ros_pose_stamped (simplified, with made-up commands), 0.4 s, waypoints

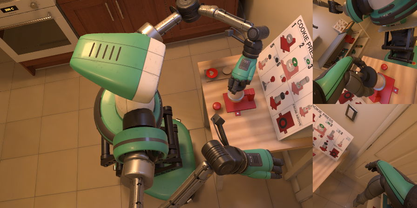R 409 -342 380, 0 0 -100, 100 0 0, 96, tips 15 -12 123, 21 106 124, 4 106 125, -13 107 122, -28 104 102. L 463 41 180, 0 0 -100, 60 80 0, 65, tips 16 -6 125, 24 -86 125, 7 -86 125, -10 -43 56, -22 -42 51. Base. Camera 265 -529 1224, -12 45 -88, 98 -9 -18
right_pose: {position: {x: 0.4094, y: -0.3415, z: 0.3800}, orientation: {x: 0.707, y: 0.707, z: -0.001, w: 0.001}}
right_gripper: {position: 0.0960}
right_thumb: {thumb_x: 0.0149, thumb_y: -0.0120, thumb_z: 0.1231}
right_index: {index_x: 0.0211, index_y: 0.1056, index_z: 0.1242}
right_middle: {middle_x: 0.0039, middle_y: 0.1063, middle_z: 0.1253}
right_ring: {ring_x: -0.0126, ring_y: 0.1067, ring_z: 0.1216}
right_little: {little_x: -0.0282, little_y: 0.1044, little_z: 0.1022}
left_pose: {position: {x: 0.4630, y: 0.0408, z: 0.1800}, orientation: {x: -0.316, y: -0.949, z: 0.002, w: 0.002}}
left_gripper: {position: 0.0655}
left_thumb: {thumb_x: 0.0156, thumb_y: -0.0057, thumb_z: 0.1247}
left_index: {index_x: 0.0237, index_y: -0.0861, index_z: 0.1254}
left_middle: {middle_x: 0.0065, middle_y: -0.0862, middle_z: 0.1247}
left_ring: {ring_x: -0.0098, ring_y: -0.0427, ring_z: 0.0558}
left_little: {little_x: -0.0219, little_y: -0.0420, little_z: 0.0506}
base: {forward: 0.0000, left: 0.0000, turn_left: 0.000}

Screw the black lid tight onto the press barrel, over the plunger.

right_pose: {position: {x: 0.4098, y: -0.3418, z: 0.3801}, orientation: {x: 0.707, y: 0.707, z: 0.000, w: 0.000}}
left_pose: {position: {x: 0.4636, y: 0.0400, z: 0.1774}, orientation: {x: -0.667, y: -0.745, z: -0.002, w: 0.007}}
left_gripper: {position: 0.0508}
left_thumb: {thumb_x: 0.0147, thumb_y: -0.0190, thumb_z: 0.1245}
left_index: {index_x: 0.0229, index_y: -0.0802, index_z: 0.1254}
left_middle: {middle_x: 0.0066, middle_y: -0.0791, middle_z: 0.1240}
left_ring: {ring_x: -0.0099, ring_y: -0.0430, ring_z: 0.0557}
left_little: {little_x: -0.0215, little_y: -0.0420, little_z: 0.0506}
base: {forward: 0.0000, left: -0.0001, turn_left: 0.000}
